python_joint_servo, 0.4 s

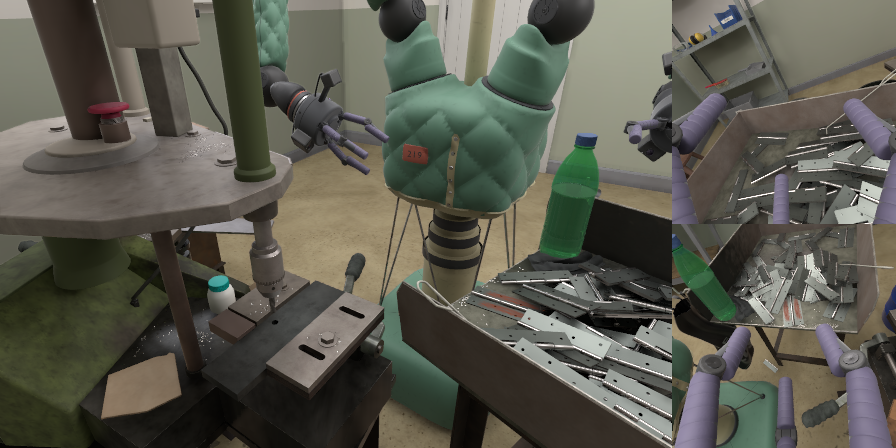R joints 8 30 32 96 57 54 10, 448 11 229, -9 90 -42, 93 23 29, 64. L joints 73 12 33 128 113 85 -8, 356 440 285, 99 9 -7, 9 -99 8, 102. Torso joints 150. Camera 1031 416 454, -68 -57 -46, -63 78 -4
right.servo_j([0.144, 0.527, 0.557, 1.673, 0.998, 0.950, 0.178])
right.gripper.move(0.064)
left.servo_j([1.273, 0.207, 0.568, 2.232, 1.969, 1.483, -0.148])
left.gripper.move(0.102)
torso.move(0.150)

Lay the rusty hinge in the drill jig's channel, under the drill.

right.servo_j([-0.119, 0.650, 0.601, 1.553, 0.899, 0.699, 0.020])
right.gripper.move(0.027)
left.servo_j([1.274, 0.207, 0.568, 2.231, 1.967, 1.483, -0.148])
